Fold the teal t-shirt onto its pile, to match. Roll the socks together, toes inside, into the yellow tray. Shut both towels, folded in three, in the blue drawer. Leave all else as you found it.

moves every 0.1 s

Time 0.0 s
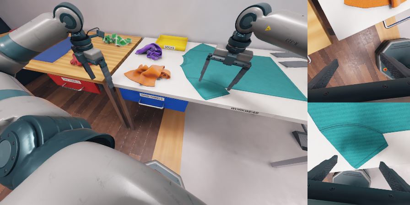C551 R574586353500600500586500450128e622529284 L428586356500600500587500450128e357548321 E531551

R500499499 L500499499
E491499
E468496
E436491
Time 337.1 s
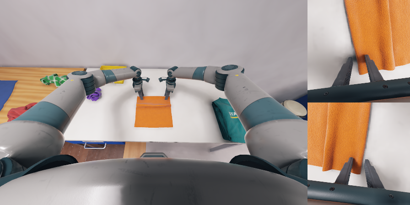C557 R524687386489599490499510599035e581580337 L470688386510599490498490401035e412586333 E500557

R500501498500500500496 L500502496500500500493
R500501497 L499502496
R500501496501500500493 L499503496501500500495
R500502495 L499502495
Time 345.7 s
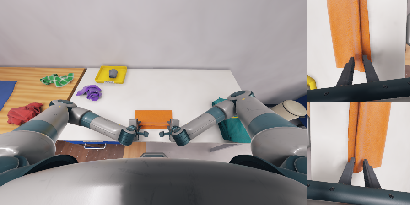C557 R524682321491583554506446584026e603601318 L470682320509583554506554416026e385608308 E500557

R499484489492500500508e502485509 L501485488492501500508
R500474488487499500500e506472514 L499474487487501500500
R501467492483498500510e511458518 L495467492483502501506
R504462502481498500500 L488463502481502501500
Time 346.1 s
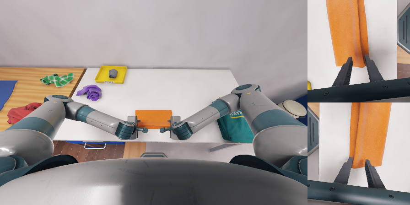C557 R524674318491591542504459591039e605594321 L470674317510591541505541409038e384603311 E500557

R506461512480498500500 L482461513480502501500
R508462519481498500500 L478462520481502500500
R508463523483498500500 L476463524483502500500
R507465525485499501500 L474465525485502499500
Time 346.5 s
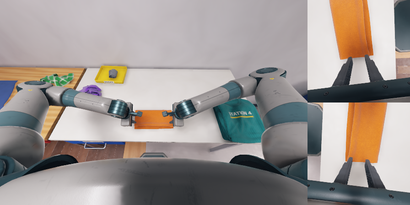C557 R527662324491597522502478598039e612575326 L462662324510597522502521402038e374584315 E500557

R507467526488499501500 L474467526488501499500
R507469527489499501500 L472470528490501500500e476455495
R508472528490499500500 L471472529491501500500
R508474530491500500500 L469474531491501500500
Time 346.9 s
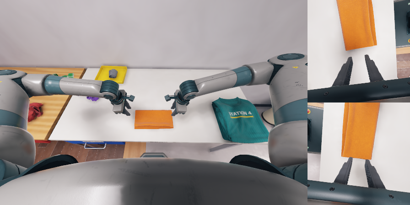C557 R529652334490599509501491600039e616560326 L453653333510599510500510400038e365569313 E500557

R508477530491500500506 L469476531491500500506
R506481527493499500500 L473480528492500500500
R505485521494499500500e500483502 L478485522494500500500
R504491512 L486491513
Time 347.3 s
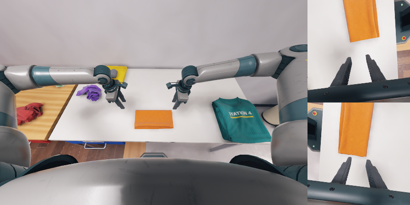C557 R531646342490600501500499600045e617553326 L444647342511599501500501400044e361561310 E500557

hold
R501498501
hold
hold
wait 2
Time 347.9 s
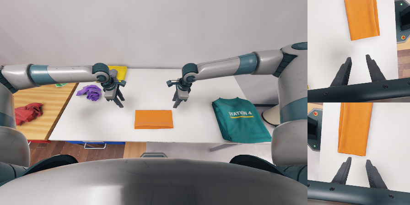C557 R532646343490600500500500600045e617551327 L443646343511599500500500400044e360560310 E500557

hold
hold
R501500499
hold
R501500499
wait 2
B500502500
B500508500
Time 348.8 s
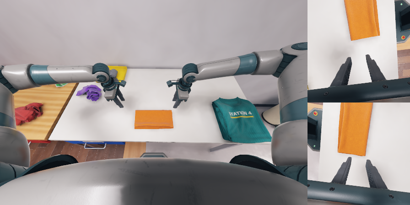C557 R532646343490600500500500600045e617551327 L443646343510599500500500400044e360560310 E500557

B500516500
B500525500
B500533499
B500541499
